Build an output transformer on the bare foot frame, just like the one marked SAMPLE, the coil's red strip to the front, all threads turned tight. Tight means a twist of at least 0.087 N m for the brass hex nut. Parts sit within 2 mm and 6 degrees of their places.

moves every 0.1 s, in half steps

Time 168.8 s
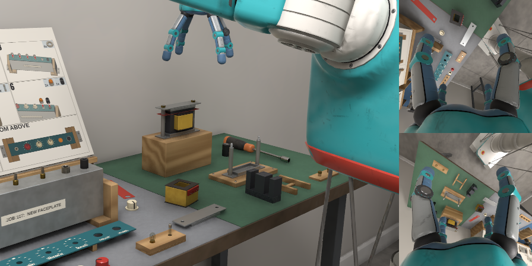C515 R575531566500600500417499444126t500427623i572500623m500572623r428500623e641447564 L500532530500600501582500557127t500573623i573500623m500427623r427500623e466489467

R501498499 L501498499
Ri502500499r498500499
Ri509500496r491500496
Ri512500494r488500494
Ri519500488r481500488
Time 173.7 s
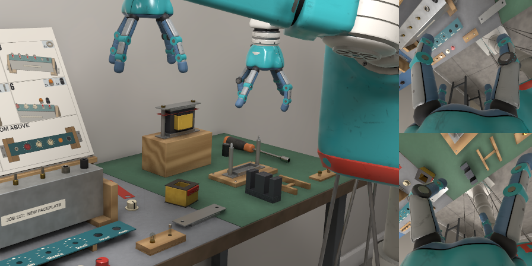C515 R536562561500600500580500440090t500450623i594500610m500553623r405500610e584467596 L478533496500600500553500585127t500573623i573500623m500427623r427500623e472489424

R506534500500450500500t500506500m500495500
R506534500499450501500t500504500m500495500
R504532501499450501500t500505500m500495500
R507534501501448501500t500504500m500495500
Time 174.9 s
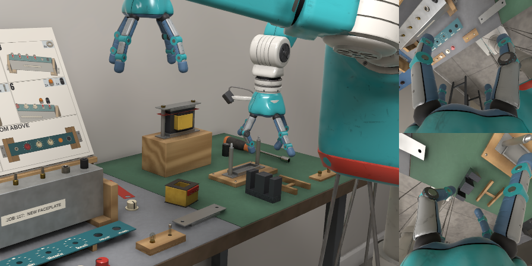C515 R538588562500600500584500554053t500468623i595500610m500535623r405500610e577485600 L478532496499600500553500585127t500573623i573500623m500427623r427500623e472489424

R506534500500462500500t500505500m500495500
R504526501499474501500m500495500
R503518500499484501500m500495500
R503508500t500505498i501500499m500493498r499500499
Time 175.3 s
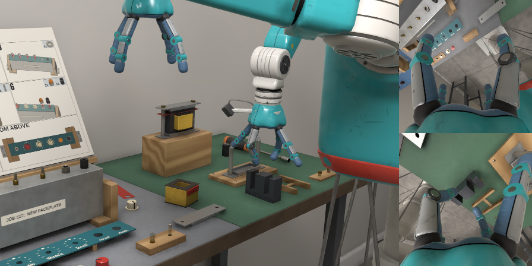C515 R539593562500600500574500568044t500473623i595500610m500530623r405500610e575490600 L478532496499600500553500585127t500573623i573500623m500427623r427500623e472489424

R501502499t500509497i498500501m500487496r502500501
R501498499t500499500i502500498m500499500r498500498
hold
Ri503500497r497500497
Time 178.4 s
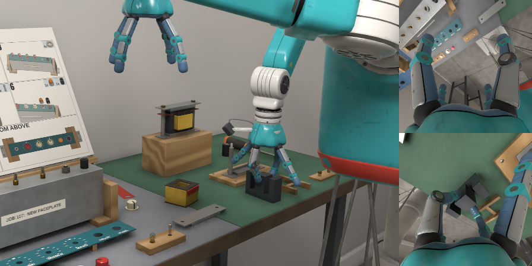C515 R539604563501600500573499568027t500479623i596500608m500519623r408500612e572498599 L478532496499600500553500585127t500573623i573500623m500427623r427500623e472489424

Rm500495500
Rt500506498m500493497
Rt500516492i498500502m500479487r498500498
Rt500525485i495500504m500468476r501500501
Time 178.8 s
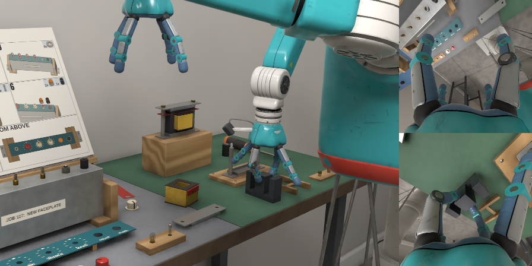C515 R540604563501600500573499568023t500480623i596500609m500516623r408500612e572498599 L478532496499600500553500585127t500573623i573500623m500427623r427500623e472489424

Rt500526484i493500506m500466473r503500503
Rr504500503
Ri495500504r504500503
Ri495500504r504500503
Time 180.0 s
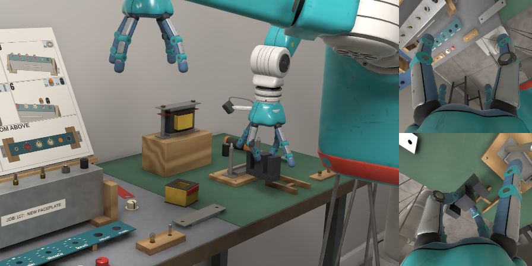C515 R539593565500600500580500560021t500481622i586500617m500516622r415500618e578489601 L478532496499600500553500585127t500573623i573500623m500427623r427500623e472489424

R493470530500536500500e518484507
R496472530500536500500
R497474528501536501500
R494474528501536501500
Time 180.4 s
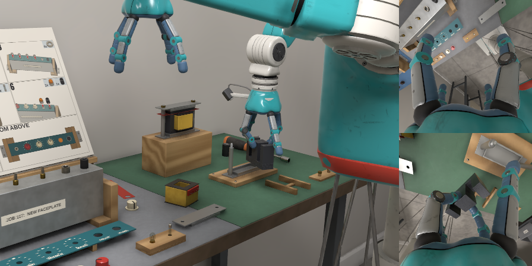C515 R537588572500600500593500537021t500481622i584500618m500516622r415500618e582486603 L478533496500600500553500585127t500573623i573500623m500427623r427500623e472489424

R494476528500536500500
R494476528500536500500
R494478528501536499500
R494478528503534500500
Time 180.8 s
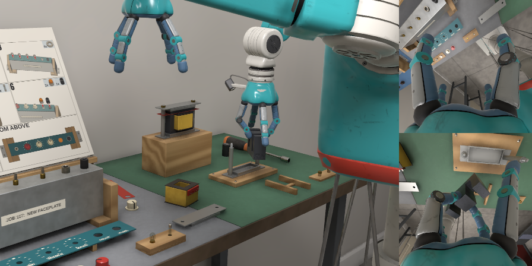C515 R536584579500600500600500506021t500481622i584500618m500516622r415500618e585484605 L478532496499600500553500585127t500573623i573500623m500427623r427500623e472489424

R494478528501534501500
R494478528500536500500
R494478528500536500500e506492500
R494478528501536501500e506490500
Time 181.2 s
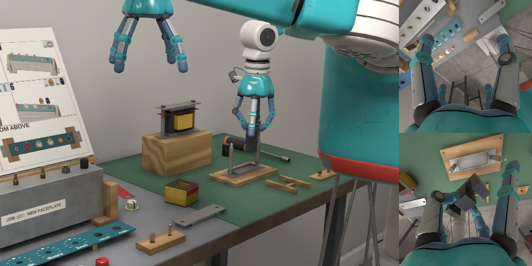C515 R534581585501600500598499482021t500481622i584500618m500516622r415500618e588483605 L478532496499600500553500585127t500573623i573500623m500427623r427500623e472489424

R496478527501536501500e506492500
R496480527500536500500e507494501
R496482530500536500500e507496501
R496482530501536501500
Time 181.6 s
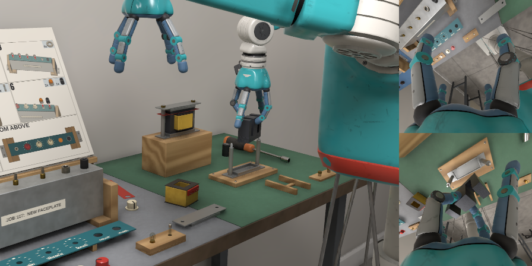C515 R532578592500600500588500453021t500481622i584500618m500516622r415500618e589482606 L478533496499600500553500585127t500573623i573500623m500427623r427500623e472489424

R496484527501536501500
R496490524500530500500
R497498520500524500500
R499498510501516501500
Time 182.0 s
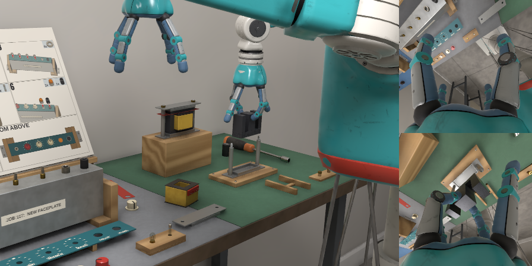C515 R531577598500600500575500434021t500481622i584500618m500516622r415500618e590482606 L478532496499600500553500585127t500573623i573500623m500427623r427500623e472489424

R500494503
hold
hold
hold
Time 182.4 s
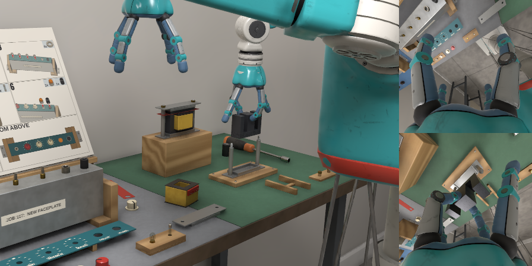C515 R531577599500600501573501432021t500481622i584500618m500516622r415500618e590482606 L478532496499600500553500585127t500573623i573500623m500427623r427500623e472489424

R501492499500500500500
hold
hold
hold
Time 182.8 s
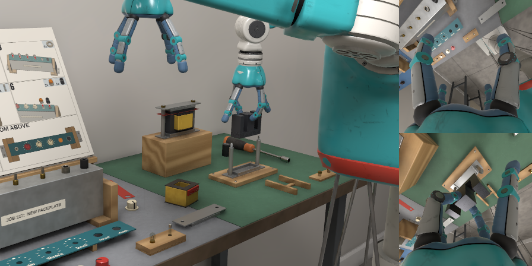C515 R531577599500600500573500431021t500481622i584500618m500516622r415500618e590482606 L478533496499600500553500585127t500573623i573500623m500427623r427500623e472489424

hold
R503492497
hold
R503492497
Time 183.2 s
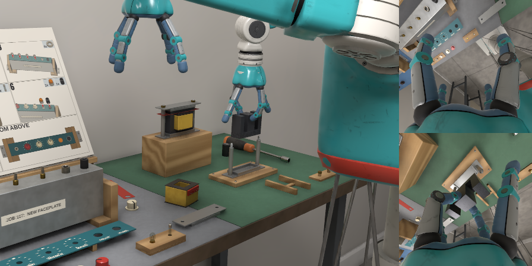C515 R531578599500600500573500432021t500481622i584500618m500516622r415500618e590482606 L478533496499600500553500585127t500573623i573500623m500427623r427500623e472489424

hold
hold
R500502497501500499500
R500514497
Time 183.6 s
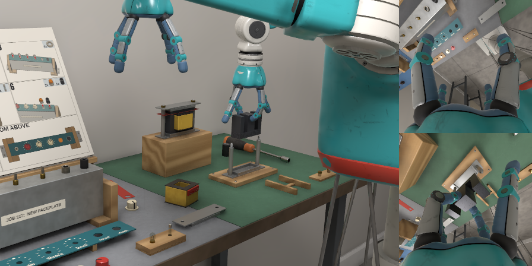C515 R531578598500600501573500431021t500481622i584500618m500516622r415500618e589483606 L478533496499600500553500585127t500573623i573500623m500427623r427500623e472489424

R503524497500502497500
R501530499
R501538499
R503544497
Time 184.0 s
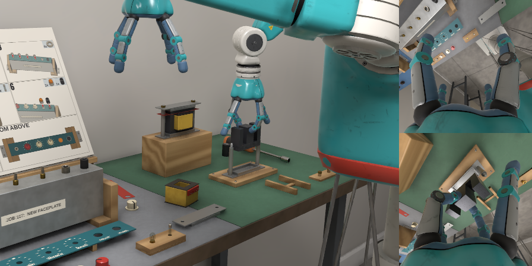C515 R531585598502600501572499431021t500481622i584500618m500516622r415500618e586488606 L478533496499600500553500585127t500573623i573500623m500427623r427500623e472489424

R503544497
R503538497
R501526499
R501516499
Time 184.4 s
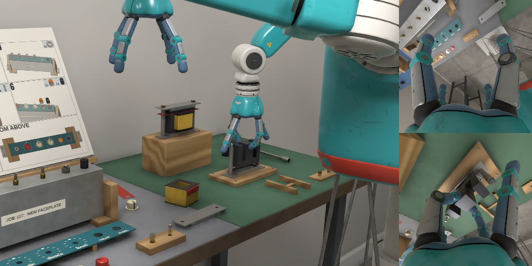C515 R531596598502600501572499431021t500481622i584500618m500516622r415500618e583494606 L478533496499600500553500585127t500573623i573500623m500427623r427500623e472489423

R503510497
R501508499
R501506499
R503508497
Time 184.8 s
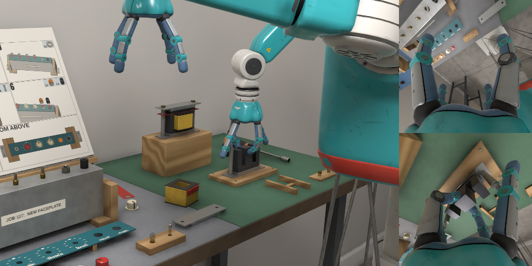C515 R531599598502600501572500431021t500481622i584500618m500516622r415500618e582496606 L478532496499600500553500585127t500573623i573500623m500427623r427500623e472489423

R504508496t500526483m500468476
hold
Rm500470479
hold
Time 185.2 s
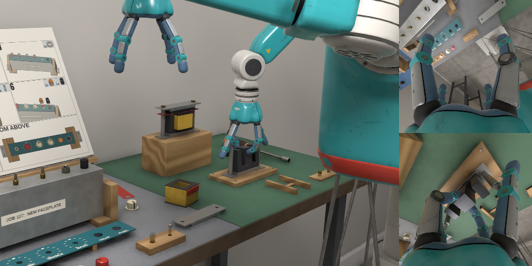C515 R530600599501600501572500431021t500480623i584500618m500514620r415500618e582497605 L478533496499600500553500585127t500573623i573500623m500427623r427500623e472489423

hold
R506500494
R506492494
R504488496
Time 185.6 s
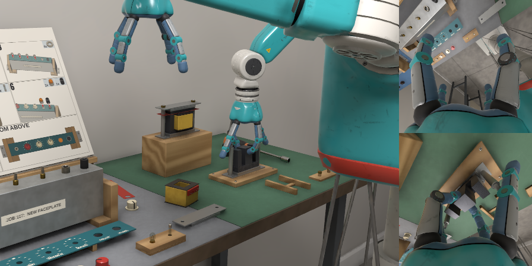C515 R531599598502600501572500431021t500480622i584500618m500515621r415500618e582496606 L478533496500600500553500585127t500573623i573500623m500427623r427500623e472489424

R503486497
Re497490497
Rm500467475
R501490499
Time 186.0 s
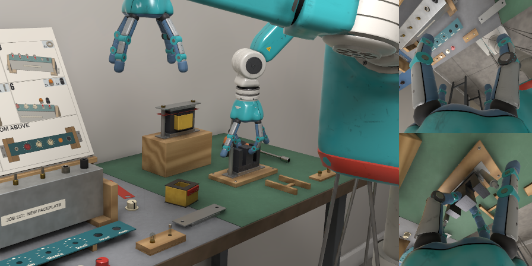C515 R531599598502600501572499431021t500482622i584500618m500517623r415500618e582495605 L478532496499600500553500585127t500573623i573500623m500427623r427500623e472489423

hold
hold
hold
hold
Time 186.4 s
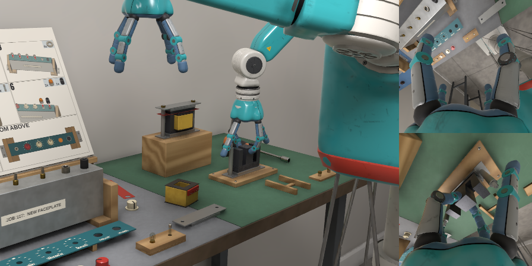C515 R531598598502600501572499431021t500482622i584500618m500517623r415500618e582495605 L478533496499600500553500585127t500573623i573500623m500427623r427500623e472489423

hold
R500498500500500497500
R499504501
R499506501
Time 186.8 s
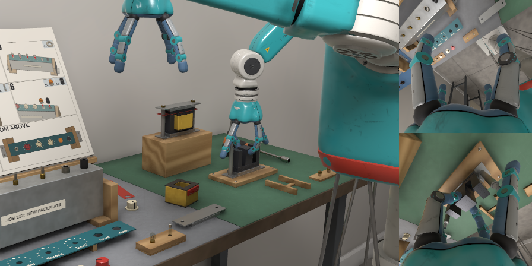C515 R531599599503600501572498431021t500482622i584500618m500517623r415500618e581496605 L478532496499600500553500585127t500573623i573500623m500427623r427500623e472489423

R500504500
R501498499500500500500
hold
hold
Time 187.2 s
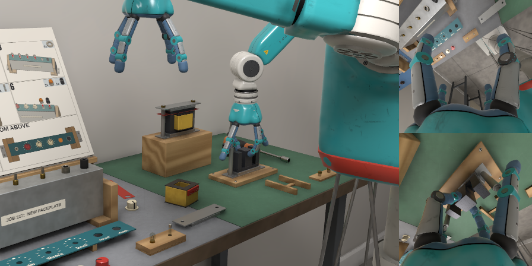C515 R530601599503600501572498431021t500482622i585500618m500517623r415500618e581497605 L478532495499600500553500585127t500573623i573500623m500427623r427500623e472489423

hold
hold
R501502499t500513493m500480489
Rt500501500m500499500
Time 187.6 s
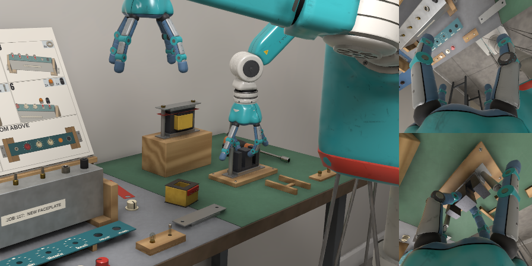C515 R530601599503600501572498431022t500482622i585500618m500517623r415500618e581497605 L478532495499600500553500585127t500573623i573500623m500427623r427500623e472489423

Rt500498500m500501500
Rt500497500m500502500 L500498500
Rt500497500m500503500
Rt500492500i502500499m500509499r497500498
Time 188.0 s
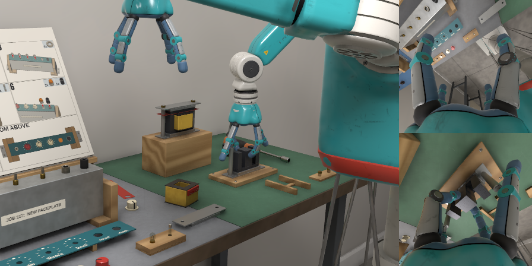C515 R530601599503600501572498431027t500479622i585500617m500520623r415500618e581497605 L478533496499600500553500585127t500573623i573500623m500427623r427500623e472489424

R503498497t500493501i504500497m500510500r495500496
Ri510500492m500507500
Ri507500494r492500493
Ri506500495
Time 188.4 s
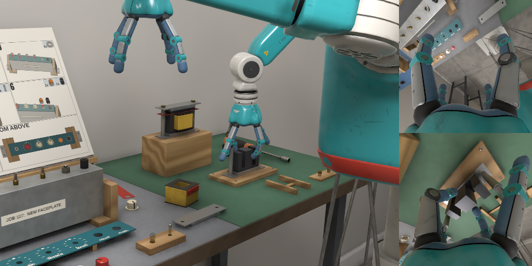C515 R530601599503600501572498431043t500472623i592500612m500529623r413500616e581498605 L478533496499600500553500585127t500573623i573500623m500427623r427500623e472489424

R501486499t500497500i504500497m500503500r491500493
R501466499
R492450489500498500500t500494500m500505500
R477446469500496500500r497500497
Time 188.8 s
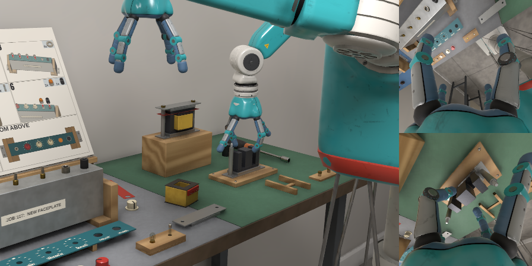C515 R530595598503600501573498431050t500468623i595500609m500532623r405500610e582494605 L478533496499600500553500585127t500573623i573500623m500427623r427500623e472489424

R459458448500492500500t500494500i501500499m500506500
R446474432499490501500
R439488422499490501500t500495500m500506500
R438494418500488503500i502500498r498500498
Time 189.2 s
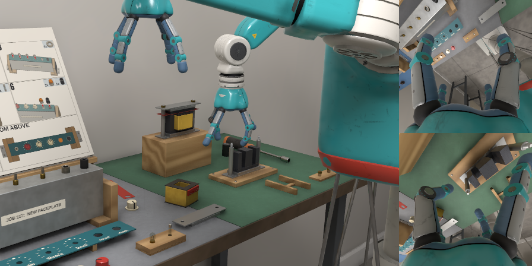C515 R519589584503600500577498436062t500462623i595500610m500537623r407500611e573492598 L478533496499600500553500585127t500573623i573500623m500427623r427500623e472489424

R438498418500488503500t500494500m500506500
R438500418500488503500t500496500r498500498
R441504421500490503500t500495500m500506500
R442508425501490501500m500504500r498500498e451524439
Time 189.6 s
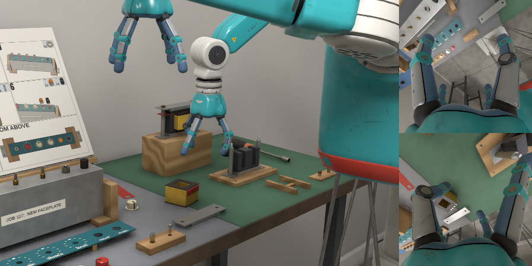C515 R505590566501600500582499443073t500457623i595500610m500543623r408500612e561496587 L478533496499600500553500585127t500573623i573500623m500427623r427500623e472489424

R448512431500490500500e455526438
R454518439499492501500r498500498
R466524455500494503500t500499500r496500496
R482528473
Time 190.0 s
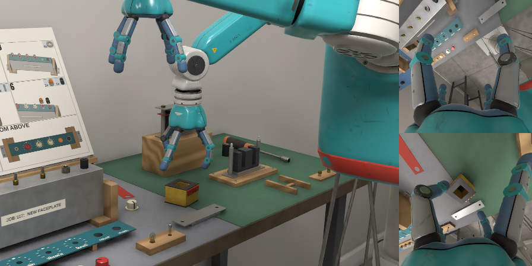C515 R495594554501600500586499448077t500455623i595500610m500545623r409500613e552503575 L478532495499600501553500585127t500573623i573500623m500427623r427500623e472489423

R490520487
hold
R501498499500498500500
hold
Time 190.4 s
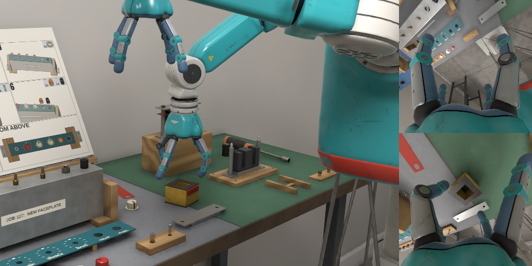C515 R493597551500600500586500450078t500454623i595500610m500545623r408500612e551506572 L478533496499600500553500585127t500573623i573500623m500427623r427500623e472489423

hold
hold
hold
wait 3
R501514499
